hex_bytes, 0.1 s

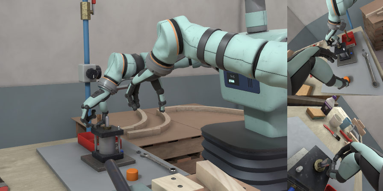R -144 233 906, 1 100 0, -85 1 -53, 3, tips 16 27 91, 16 48 91, 5 38 52. L 12 146 775, 13 97 22, 86 0 -51, 60, tips 12 -3 104, 20 -76 105, 5 -75 105. Base. Camera 346, 0 15 99, 100 0 0

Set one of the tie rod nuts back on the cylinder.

7FB7FD8008028088D6FFF7F47DF8117F9824815800800800800800800800800800418800800800800800800800800800800800800
